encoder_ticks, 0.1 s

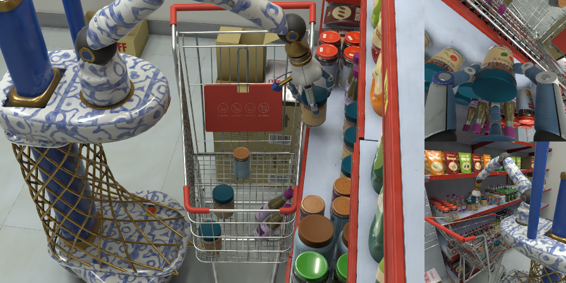R joints 11 40 18 86 -15 39 -86, 658 23 484, 29 5 -95, -12 99 1, 62, tips 0 -37 146, 37 21 146, -32 19 146. Torso joints 579. Base. Camera 669 -1261 1593, -17 69 -70, 98 19 -5
2174,2500,2254,3032,1882,2488,1074,62,0,-37,146,37,21,146,-32,19,146,579,0,0,2048

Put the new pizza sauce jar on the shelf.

2168,2538,2248,2974,1876,2519,1067,47,1,-12,136,2,-1,129,-3,3,134,579,0,0,2048
